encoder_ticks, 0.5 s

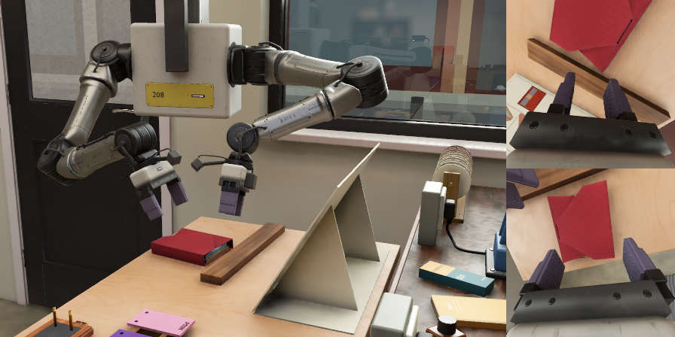R joints 44 8 -57 98 51 -85 -4, 472 93 935, 8 47 -88, 95 -31 -8, 88. L joints 88 56 -120 129 45 -59 -6, 424 233 920, 37 -9 -93, -93 6 -37, 44. Torso joints 382. Base. Camera 1654 518 1331, -95 -18 -24, -19 98 1
2551,2141,1396,3158,2626,1081,2006,88,3053,2689,685,3520,2561,1378,1980,44,382,0,0,2048

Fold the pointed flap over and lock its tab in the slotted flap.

done
